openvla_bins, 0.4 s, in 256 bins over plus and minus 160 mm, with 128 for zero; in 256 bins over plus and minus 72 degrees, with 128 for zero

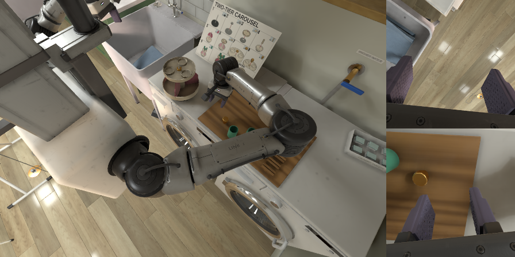R 111 -127 786, -5 55 83, -84 -47 26, 49. L -360 -448 756, 22 52 83, -35 83 -43, 94. Base. Camera 770, -2 -47 -88

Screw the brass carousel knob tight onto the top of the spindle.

158 169 147 136 121 106 133 128 128 128 128 128 128 255 128 128 128
